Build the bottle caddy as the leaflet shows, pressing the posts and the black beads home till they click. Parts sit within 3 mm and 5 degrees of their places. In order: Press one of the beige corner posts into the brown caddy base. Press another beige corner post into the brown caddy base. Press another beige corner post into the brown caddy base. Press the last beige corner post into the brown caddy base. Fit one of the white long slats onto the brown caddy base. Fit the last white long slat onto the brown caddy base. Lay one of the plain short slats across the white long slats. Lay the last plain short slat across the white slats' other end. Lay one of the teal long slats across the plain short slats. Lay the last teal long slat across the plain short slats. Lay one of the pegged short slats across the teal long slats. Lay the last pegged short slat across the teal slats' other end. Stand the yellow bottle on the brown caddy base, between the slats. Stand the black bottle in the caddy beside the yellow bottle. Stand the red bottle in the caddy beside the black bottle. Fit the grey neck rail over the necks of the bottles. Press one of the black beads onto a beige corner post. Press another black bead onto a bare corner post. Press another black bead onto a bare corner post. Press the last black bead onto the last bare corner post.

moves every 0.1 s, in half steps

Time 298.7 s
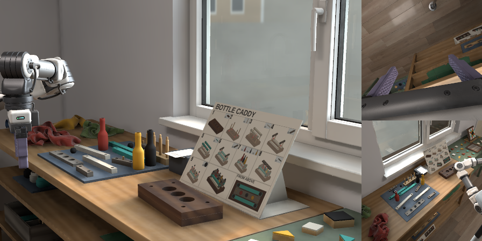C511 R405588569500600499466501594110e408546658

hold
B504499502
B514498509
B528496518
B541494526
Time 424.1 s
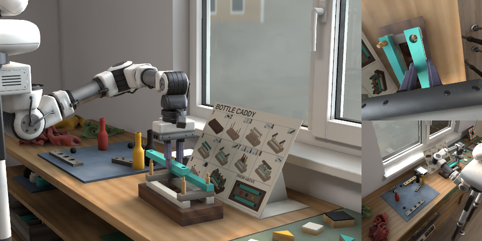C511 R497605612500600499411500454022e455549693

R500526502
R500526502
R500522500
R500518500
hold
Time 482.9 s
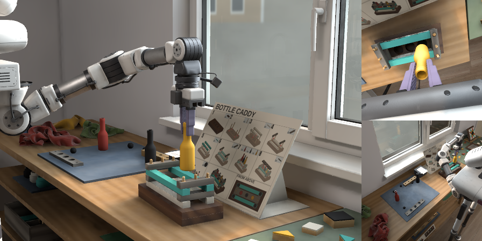C511 R507581616500600500545500411022e451541684

R502572500
R500580500
R500576500
R500558500
R500540500
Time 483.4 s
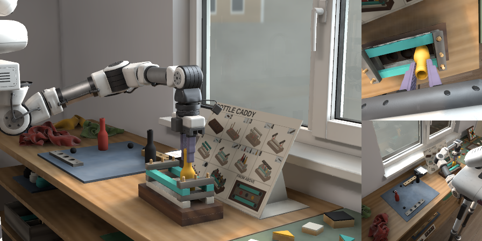C511 R507601616500600500545500411022e453548688

R498530500
R498526500
R500524502
R502522500
R500514500
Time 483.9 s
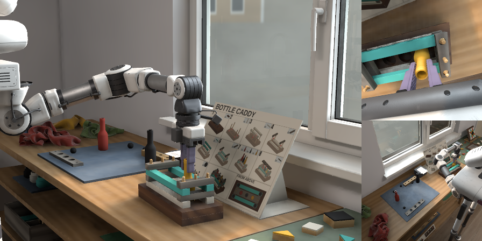C511 R507608616500600500545500411022e454552689

hold
hold
hold
R500500500500500500516
hold
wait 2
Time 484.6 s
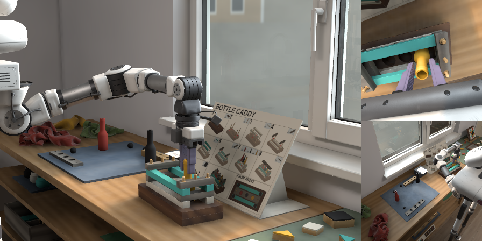C511 R507608616500600500545500411037e454552689

hold
hold
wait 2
R500484500
R500464500
R500434500
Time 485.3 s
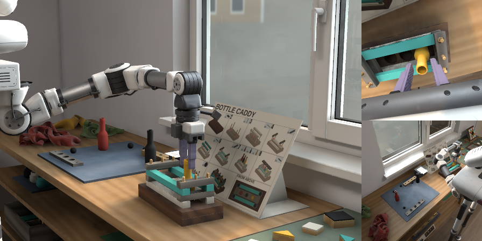C511 R507603616500600500545500411038e453550688

R499412506
R494402522
R489408543
R482430569e472474551
R476456589
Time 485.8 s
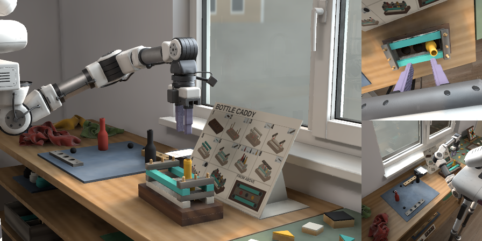C511 R504581627501600500545499411038e448540693

R475480602
R472494606
R472502606
R472504606500498502500
R471504604
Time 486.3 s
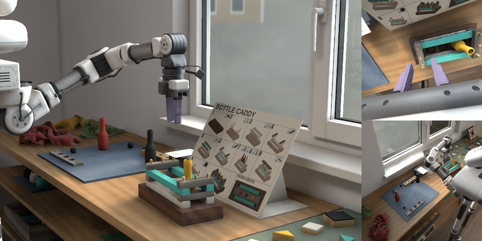C511 R496580655501600500546499411038e435539716

R471504604500500502500
R474502606
R474504606
R474504606e441518558
R471502604
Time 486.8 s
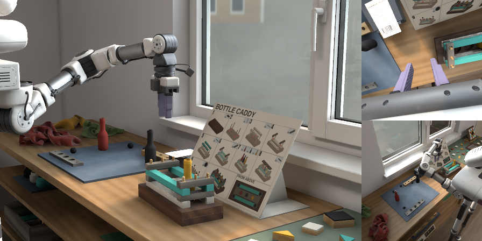C511 R489580683500600500546499411038e419542733

R471502604
R474504606
R474504606
R472502606
R471502604
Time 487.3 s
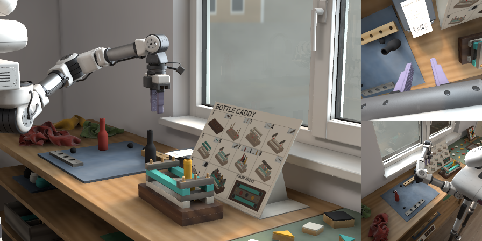C511 R481581712500600500546500411038e402546744

R473504604
R473514602
R474528598e451514519
R480554578e456508514
R487574552
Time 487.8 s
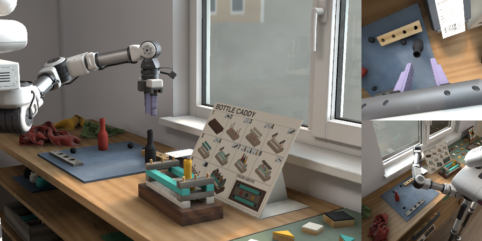C511 R475590736500600500546500411038e389550750

R493566526
R498546509
R500522502
R500508500
hold
hold
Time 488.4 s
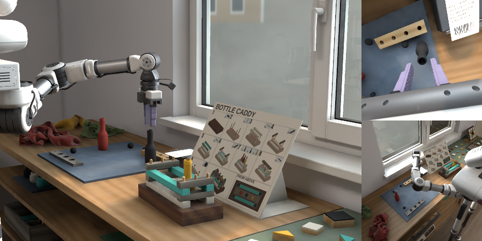C511 R474598738500600500546500411038e386554751

R500514498
R500530498
R500544500
R500548500
R500544500
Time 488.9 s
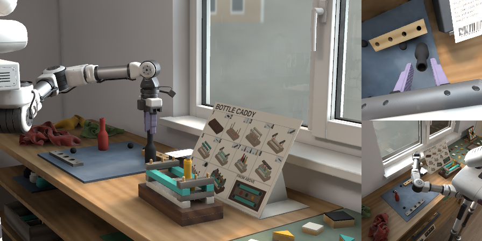C511 R474607738500600500546500411038e386558752

R500534500
R500520500
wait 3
R500500500500500500462
hold
hold
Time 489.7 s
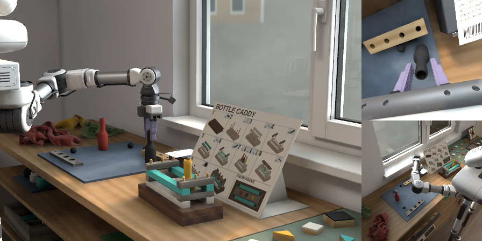C511 R474611738500600500546500411038e386560753

hold
hold
hold
hold
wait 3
R500482500
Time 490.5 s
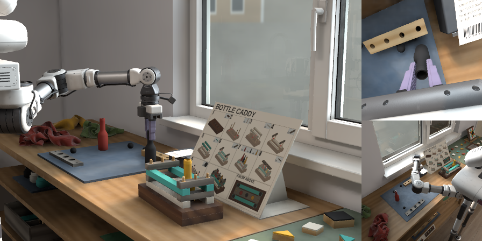C511 R474611738500600500546500411022e386560753

R501462496
R505438476
R512426450
R518436422
R522456403
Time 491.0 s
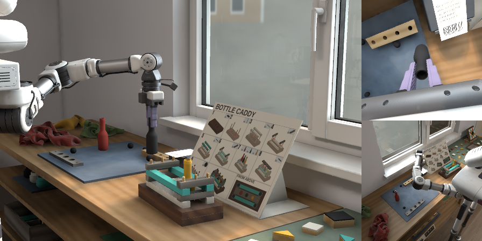C511 R476598730500600500546500411022e390552750

R524468395
R526468392
R525468390
R525470390
R526470392e563480462
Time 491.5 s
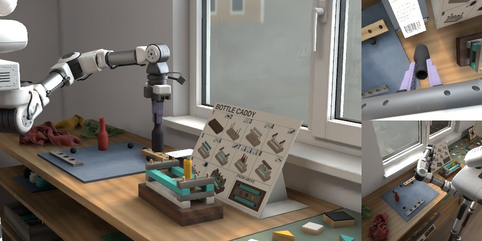C511 R483589702500600500546500411022e405544742

R524468395
R524468395
R526470392
R526472392
R526474392
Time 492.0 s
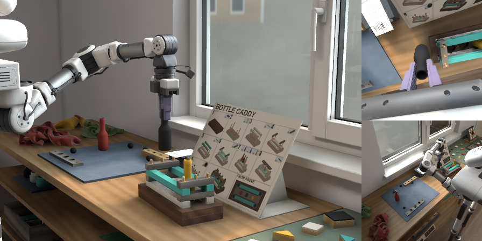C511 R490580670500600500546500411022e423538728

R525474390e567500432
R525476390e571514430
R525478390e563506423
R524482393
R523492399
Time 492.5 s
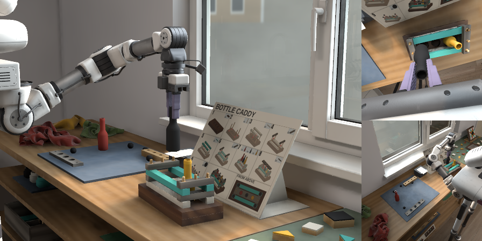C511 R497574641499600500546500411022e440537707

R522504411
R514520444
R505530476498500498500
R501522496
hold
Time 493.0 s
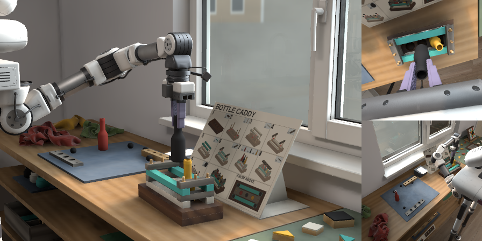C511 R500579628500600499546499411022e446539698

hold
hold
R498514500
R498530498
R500554498
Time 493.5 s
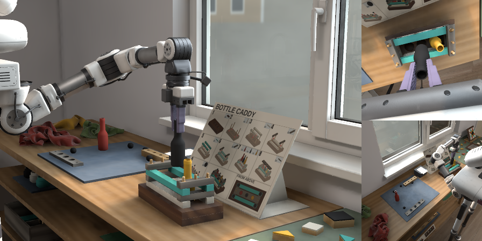C511 R500582628500600499546499411022e446540698

R502572500
R500580500
R500574500
R500558500
R500540500
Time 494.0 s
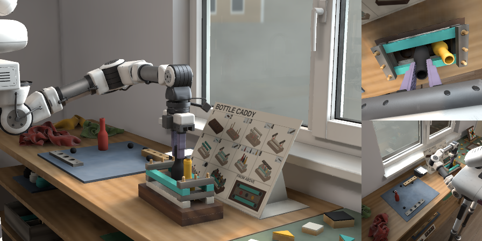C511 R501602628500600499546499411022e448548701

R500528500
R498526500
R498526500
R500522500
R500512500
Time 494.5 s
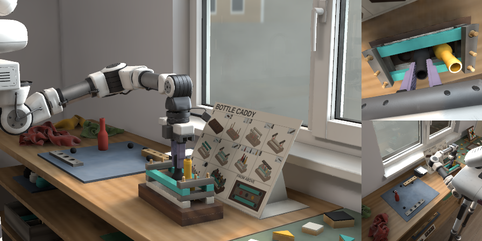C511 R500608628500600499546499411022e449551702

hold
hold
R500502500500500500516
hold
hold
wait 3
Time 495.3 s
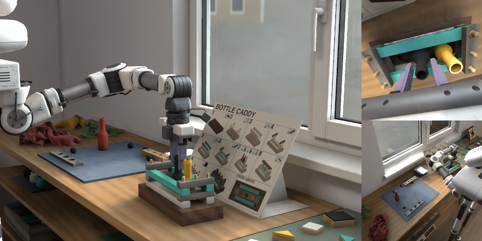C511 R500608628500600499546499411038e449551702

hold
hold
R500484500
R500462500
R500432502
R497410507
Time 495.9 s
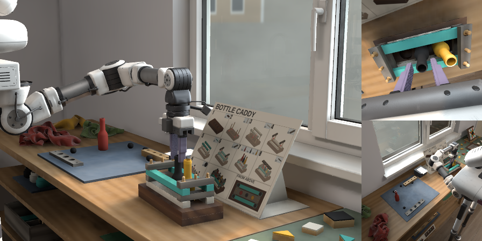C511 R500601628500600499546499411038e448548702

R489404525e480464511
R480412547
R469438574
R460464590
R456486598
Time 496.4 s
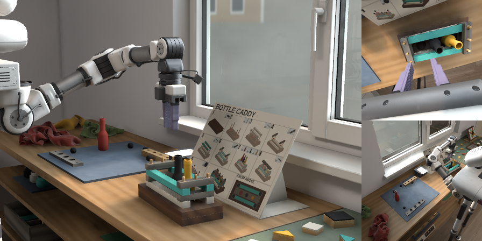C511 R494581643501600499546499411038e438540712

R454498600
R454504602
R454504602
R454504602e429518569
R454502602e428522563
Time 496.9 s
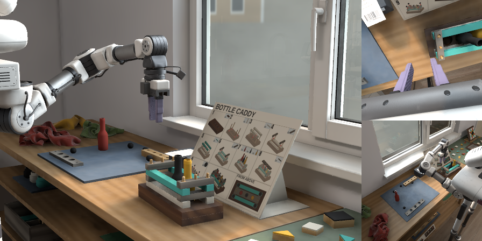C511 R481581669501600499546499411038e419542733

R454502600
R454502600
R454502602
R454502602
R454502600e415506531
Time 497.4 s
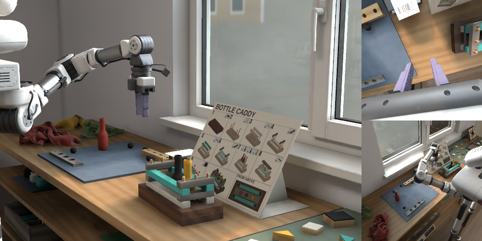C511 R469582697501600499546499411038e397547746

R456502600e410494521
R456500600e414498517
R454502602e419510515
R454502602e417494506
R454502600e422492500
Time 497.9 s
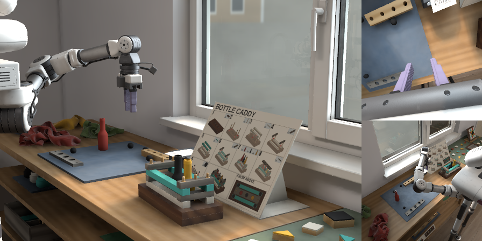C511 R457582724501600499546499411038e374547751

R454500600
R456502601
R456502601e443488490
R454502600e446484487
R454500600
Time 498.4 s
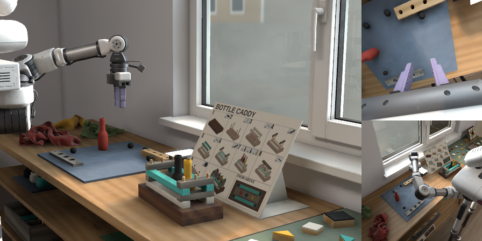C511 R444582750500600500546499411038e357547750

R456502601
R456502601
R454502600
R454502600e483496496
R456504601e490482492
